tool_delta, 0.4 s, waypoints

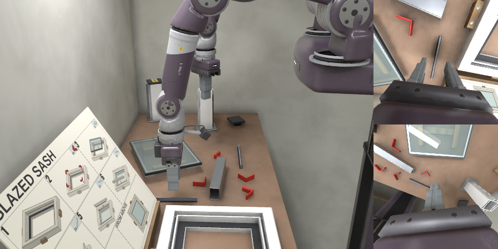R 52 363 1123, 0 100 1, -56 -1 83, 0. L -50 512 838, 1 100 0, -4 0 -100, 46. Base. Camera 579, -1 38 92, 100 3 0

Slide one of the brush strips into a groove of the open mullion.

R500500500500500500501 L501500506500500500482 B500500500
